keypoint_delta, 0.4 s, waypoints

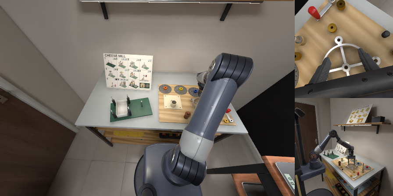R 450 610 432, 39 87 -30, -59 -1 -80, 66. Base. Camera 680, 0 79 62, 100 0 0

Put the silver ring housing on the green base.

R507501501501499499500500500 B500500500
